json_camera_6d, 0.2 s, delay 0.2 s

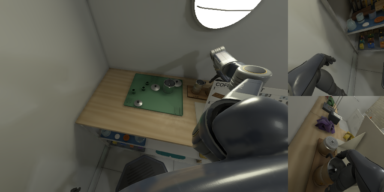R 532 -80 737, 0 60 80, 81 47 -35, 92, tips 15 -7 124, 24 101 125, 6 101 125, -10 40 66, -21 39 60. L -376 615 605, 0 60 80, 50 69 -52, 96, tips 15 12 123, 21 -106 124, 4 -106 125, -13 -107 122, -28 -104 102. Base. Camera 1455, 0 -60 -80
{"right": {"position": [0.532, -0.080, 0.737], "rotation": [0.582, -0.651, 0.488, 0.813, 0.467, -0.347], "gripper": 0.092, "thumb": [0.015, -0.007, 0.124], "index": [0.024, 0.101, 0.125], "middle": [0.006, 0.101, 0.125], "ring": [-0.010, 0.040, 0.066], "little": [-0.021, 0.039, 0.060]}, "left": {"position": [-0.376, 0.615, 0.605], "rotation": [0.866, -0.401, 0.299, 0.500, 0.691, -0.521], "gripper": 0.096, "thumb": [0.015, 0.012, 0.123], "index": [0.021, -0.106, 0.124], "middle": [0.004, -0.106, 0.125], "ring": [-0.013, -0.107, 0.122], "little": [-0.028, -0.104, 0.102]}, "base": [0.000, 0.000, 0.000]}

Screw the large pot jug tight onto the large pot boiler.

{"right": {"position": [0.532, -0.088, 0.726], "rotation": [0.582, -0.651, 0.487, 0.813, 0.467, -0.348], "gripper": 0.096, "thumb": [0.015, -0.013, 0.123], "index": [0.024, 0.106, 0.125], "middle": [0.006, 0.106, 0.125], "ring": [-0.010, 0.041, 0.066], "little": [-0.021, 0.039, 0.060]}, "left": {"position": [-0.376, 0.615, 0.605], "rotation": [0.866, -0.401, 0.299, 0.500, 0.691, -0.521], "gripper": 0.096, "thumb": [0.015, 0.012, 0.123], "index": [0.021, -0.106, 0.124], "middle": [0.004, -0.106, 0.125], "ring": [-0.013, -0.107, 0.122], "little": [-0.028, -0.104, 0.102]}, "base": [0.000, 0.000, 0.000]}
